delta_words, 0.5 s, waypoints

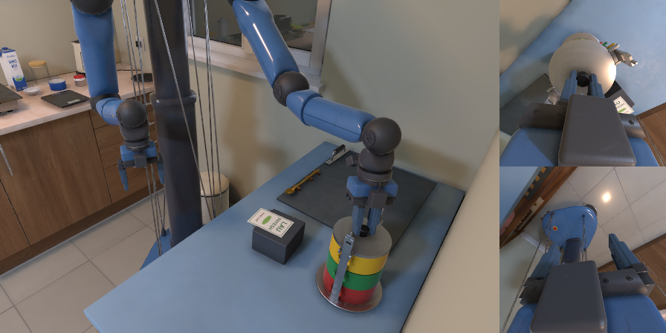R -305 576 815, 0 100 0, -93 0 -37, 94. L 278 515 564, 1 99 -15, -100 0 -5, 25. Base. Camera 716, 1 53 85, 100 -3 0

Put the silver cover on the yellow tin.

R right 0 L right 0 tipaway 0 open 14 B500500500
